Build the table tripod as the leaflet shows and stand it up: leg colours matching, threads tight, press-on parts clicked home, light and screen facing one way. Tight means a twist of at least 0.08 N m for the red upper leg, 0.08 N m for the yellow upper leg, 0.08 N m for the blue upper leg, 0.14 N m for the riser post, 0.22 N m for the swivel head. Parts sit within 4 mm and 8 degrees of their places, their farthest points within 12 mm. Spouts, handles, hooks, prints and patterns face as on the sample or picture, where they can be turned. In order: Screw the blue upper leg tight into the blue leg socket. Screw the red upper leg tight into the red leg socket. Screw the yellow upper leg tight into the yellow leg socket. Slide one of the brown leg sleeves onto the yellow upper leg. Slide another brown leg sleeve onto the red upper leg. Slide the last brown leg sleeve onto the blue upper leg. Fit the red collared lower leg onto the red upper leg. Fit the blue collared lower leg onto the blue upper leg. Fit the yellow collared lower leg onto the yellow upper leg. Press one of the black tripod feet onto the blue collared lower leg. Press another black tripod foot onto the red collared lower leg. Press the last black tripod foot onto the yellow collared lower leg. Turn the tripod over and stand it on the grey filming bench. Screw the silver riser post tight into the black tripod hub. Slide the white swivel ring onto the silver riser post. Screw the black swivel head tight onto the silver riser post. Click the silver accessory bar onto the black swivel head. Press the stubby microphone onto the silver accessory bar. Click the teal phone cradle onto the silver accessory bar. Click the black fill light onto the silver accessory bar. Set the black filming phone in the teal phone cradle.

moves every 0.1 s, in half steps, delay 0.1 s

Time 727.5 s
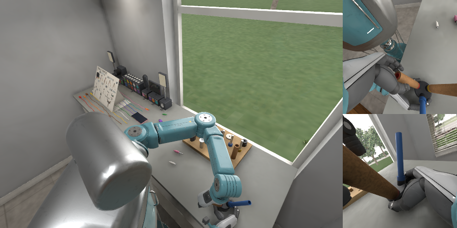C541 R551712325505536593600500495060t515509624i523585626m506584625e500674218 L533682318542588521589455513041t515481624i524425626m507425626e530629377

L482460493500498500500
L483452496497492500500
Rt501518498i499492500m500491499 L489450506497484500500
L505454525493470499500
Rt501517499 L522464542489456501500
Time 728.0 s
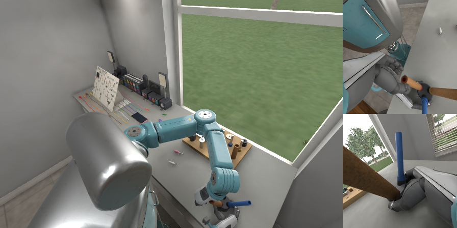C541 R551712325505536593600500495060t515509624i524585625m507584625e500674218 L529671317541589522587455519041t515481624i524425626m507425626e530624377

L541480562483442501500
L558494577480432501500e448502597
Rt501519498i499491500 L569502588479426500500e436504598
Rt501521498m500490499 L572504594479422500500
Rt501522498i499490500 L574506595479422500500
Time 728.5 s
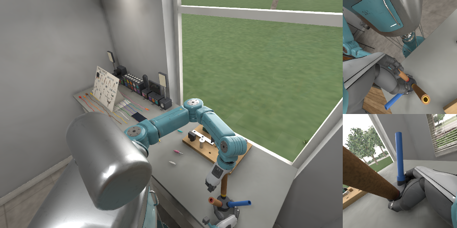C541 R551712325505536593600500495060t515509624i524585625m507584625e500674218 L539666332528592526568462563041t515481624i524425626m507425626e518623400

Rm500489498 L575508597479422500500
Rt501522497 L574508598479422500500
Rt501523497i499489499m499488498 L574506598480420499500
Rt501524497 L572506597480420499500
L571508595480422499500
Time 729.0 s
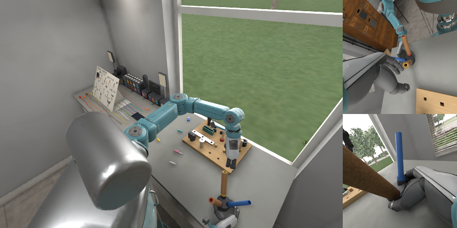C541 R551712325505536593600500495060t515509624i523585626m507584625e500674218 L560668361507598519497481598041t515481624i524425626m507425626e502626416

Rt501522497 L566512589480428499500e470498519
L561514579483436498500
Rt501521498i500490500m500489499 L549514563486448498500
Rt501520498i500491500 L536516547490460499500
Rm500490499 L521514528493476499500
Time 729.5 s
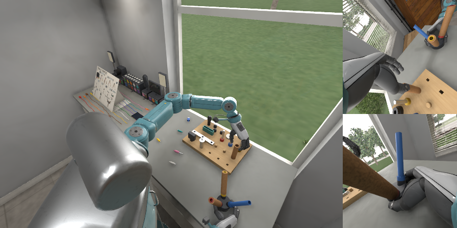C541 R551712325505536593600500495060t515509624i523585626m506583625e501674218 L576672383500600503439497579041t515481624i524425626m507425626e495627420

Rm500490498 L512514513497488500500
hold
hold
hold
hold
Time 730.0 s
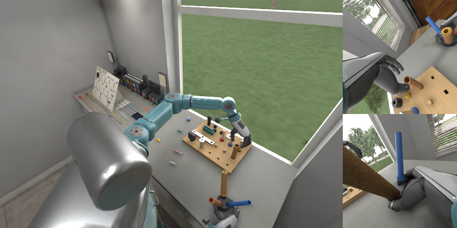C541 R551712325505536593600500495060t515509624i524585626m507584625e501674218 L580674387499600500430500571041t515481624i524425626m507425626e495628420

L500508500
L500516500
L500528500
L498536499498500499500
L500538500
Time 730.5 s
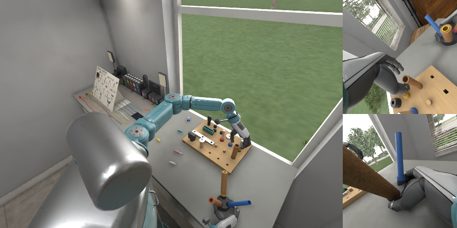C541 R551712325505536593600500495060t515509624i524585626m507584625e501674218 L580676387500600500430500571041t515481624i524425626m507425626e495629420

L499534502t500496500i499504500m500504500
L500524500t500494500i499506500m500506500
L500514500t500494500i500506500m500506500
Lt500495500i500506500m500506500
Lt500496500i500506500m500506500
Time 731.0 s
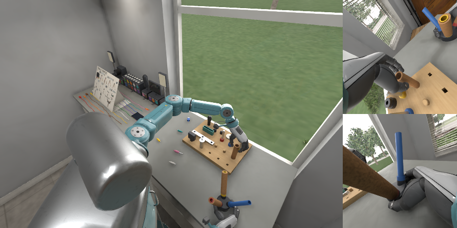C541 R551712325505536593600500495060t515509624i524585626m507584625e501674218 L580685387500600500430500571031t515476624i524430626m507431626e495631420

Lt500496500i500507500m500506500
Lt500495500i500507500m500506500
Lt500500499i500507499m500501499
Lt500493498i499503498m500503498
L500498500t501487496i499504498m500505497
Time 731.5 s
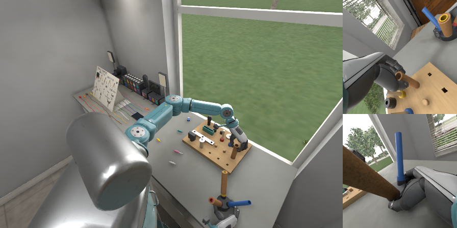C541 R551712325505536593600500495060t515509624i524585626m507584625e501674218 L579685387500600500430500571022t515474625i524438626m507437626e495631420

L500494500t501486497
L500482500
L500472500i499505499m499506498
L500466500
L500464500t501489497
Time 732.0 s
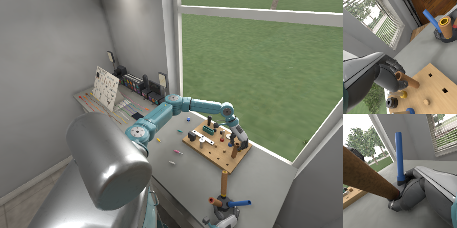C541 R551712325505536593600500495060t515509624i524585626m507584625e501674218 L579682387500600500430500571020t515472624i524438625m507436625e495630420

L500470500
L500480500
L501490498
hold
hold
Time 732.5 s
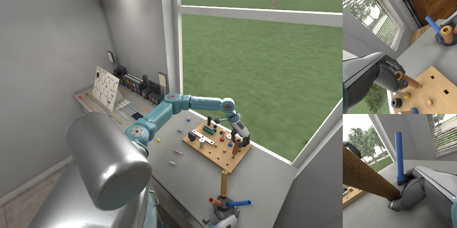C541 R551712325505536593600500495060t515509624i524585626m507584625e501674218 L580675387500600500430500571020t515472624i524438626m506436625e495629420

hold
L499496489502498501500
Rt502521497i499490499 L500492476503494503500
L501488459506490505500
L503482442509486505500e520484489
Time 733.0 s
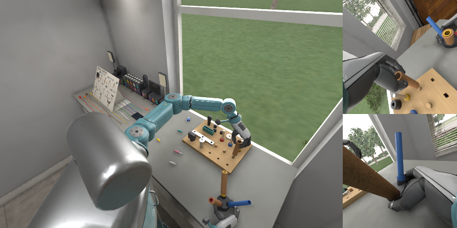C541 R551712325505536593600500495060t515509624i524585626m507583625e501674218 L580674384499600501428498569020t515472624i524438626m506436625e495628420

Rt501520498i499491500 L503476420510482506500
Rt501519499i499492500 L504470403512478508500i499506498
Rt501517499i499493500m500492499 L504468395513474509500t501487497i499507498m500508498
Rt501516499 L505466390515474510500t501485496m500508497
Rt501519498i499492500m500491499 L505466390515474510500
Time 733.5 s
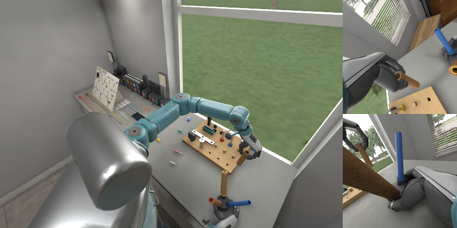C541 R551712325505536593600500495060t515509624i524585626m507583625e501674218 L580668363492599511418487555019t515472624i524438626m506436626e506624413

Rt502522497i499490499m499490498 L505466390513474509500e571468418
Rm499489498 L505466390513474509500e565462406
L505466390513474509500t501489497i499505498m500506497e563460390
Rt501521498 L505468390513474509500
Rt501520498i500491500m500490499 L505470393515474510500
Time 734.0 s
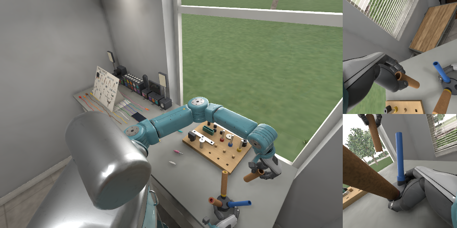C541 R551712325505536593600500495060t515509624i523585625m506583625e500673218 L581658331478595521408472528019t515472624i524438625m506437625e525616389

Rt501518499i500492500m500491499 L503472402513476509500m500506498
Rm500492499 L499480412512478508500
Rt501517499 L496492431509482505500
Rt501520498i499491500m500490499 L493500449507488504500
Rt501522497i499490499m500489498 L494508471506494502500
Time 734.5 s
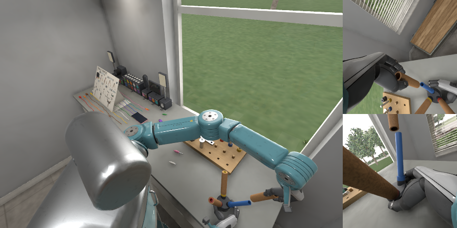C541 R551712325505536593600500495060t515509624i524585626m507583625e500674218 L581652308466590525407463506019t515472624i524438625m507437625e532610358

Rt501523497 L494514489503496500500
L494516498500498500500
Rt501522497 L496512502
Rt501520498
Ri499491500m500490499
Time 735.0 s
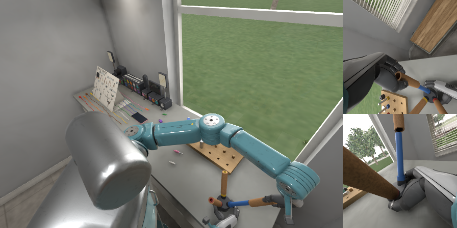C541 R551712325505536593600500495060t515509624i524585625m507583625e500674218 L579655306464590526407462503019t515472624i524438625m507437625e532611353

Rt501519498m500491499
Rt501518498i499492500
hold
Rt501519498i499491500m499490498 L499502502502500501500
L499506502503500503500
Rt501520498 L498508499505500504500
Rt501521497i499490499m500489498 L498506499506502502500
L497504500
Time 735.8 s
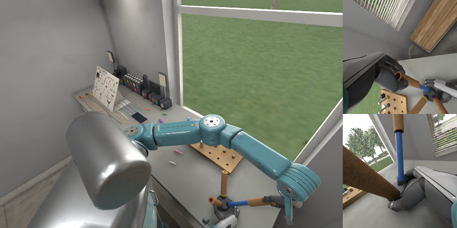C541 R551712325505536593600500495060t515509624i523585626m506583625e500674218 L579656306463588528408461502019t515472624i524438625m507437625e532611352

Rt501522497 L499504502502500501500
Rt501521498 L499504502
Rt501519499i500492500m500491499 L499506502
Rt501518499 L497506503
Rt501517499i500493500m500492499 L497504503
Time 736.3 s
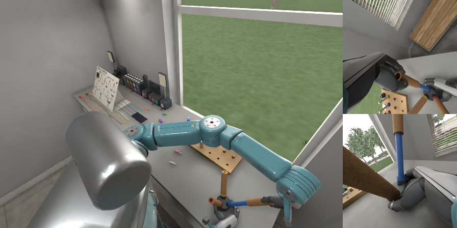C541 R551712325505536593600500495060t515509624i524585625m507583625e500674218 L578658306462588530408460502019t515472624i524438625m507437625e532612352

Rt501519498i499492500m500491499
Rt501521497i499490499m500490498
Rt501522497m499489498
hold
Rt501520498i499491500m500490499 L500502500
Rt501519498i499492500m500491499 L496510502
Rt501518499 L492518503
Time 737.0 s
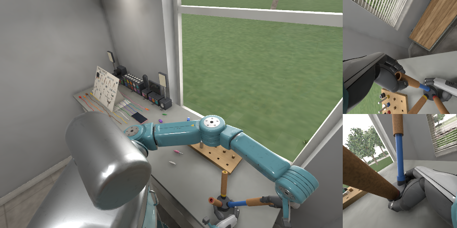C541 R551712325505536593600500495060t515509624i524585625m507583625e500674218 L578658307462588530408460502019t515472624i524438625m507436625e532612353

L487532510e502508523
L481544516
Rt501521498i499491500m500490499 L478550516
Rt501523497i499490499m500489498 L477552514
Rt501524497i499489499m500488498 L476556516
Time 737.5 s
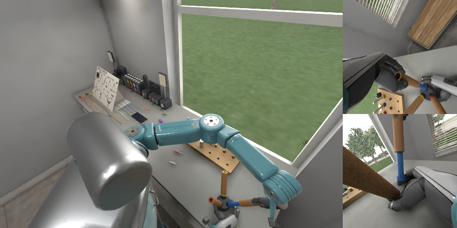C541 R551712325505536593600500495060t515509624i523585626m507584625e501674218 L573669310462588530408460502019t515472624i524438625m507436625e533616359

L476554516
Rt501523497 L480546514
L485538511
Rt501521497i500490499m499489498 L489524506
L493514505t501491498i499503499m499505498
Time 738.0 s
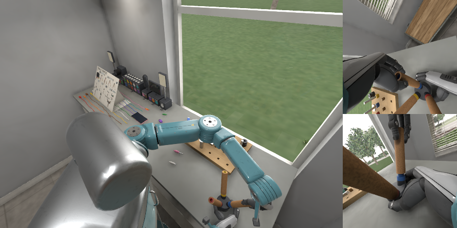C541 R551712325505536593600500495060t515509624i523585625m507583625e501674218 L568681313462588530408460502019t515472624i524438625m507436625e532623366

Lt500497500i500501500m500502500
Rt501519498i499492500m500491498 L500502500t500501500i500499500m500499500
Rt501518499m500491499 Lt500501500i500499500
Rt501516499i499493500m500492499 Lt500502500i500498500m500498500
Lt500502500i500498500m500497500
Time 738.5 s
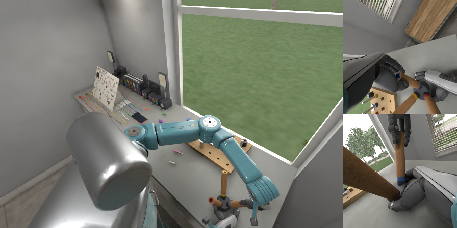C541 R551712325505536593600500495060t515509624i524585625m507583625e501674218 L567683314462588530408460502023t515474625i524437625m507435626e532624366

Rt501518498i499492500m500491499 Lt500505500i500493500m500493500
Rt501520498i499491500m500490499 Lt500507500i500490500m500491500
hold
Rt501521498 Lt500503500
hold
